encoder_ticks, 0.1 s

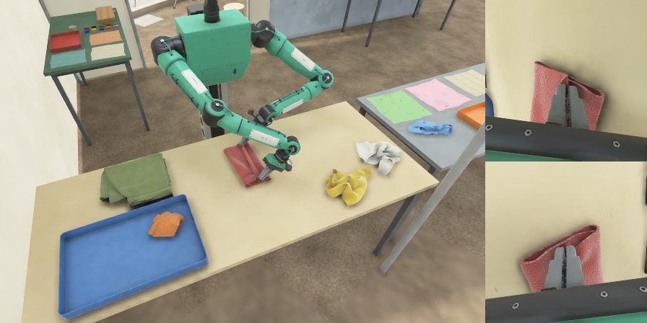R joints 67 -16 -101 40 59 -107 61, 612 32 815, 0 -67 -74, 0 -74 67, 3. L joints 42 46 -85 123 57 -42 -107, 354 28 817, -1 -67 -74, 0 74 -67, 4. Torso joints 690. Base. Camera 1454 -362 1870, -66 23 -72, 35 94 -2
2813,1866,893,2501,2714,828,2739,3,2521,2566,1076,3446,2693,1567,829,4,690,0,0,2048

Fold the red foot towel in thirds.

2813,1869,893,2505,2714,828,2740,5,2519,2564,1076,3445,2691,1567,831,5,690,0,0,2048
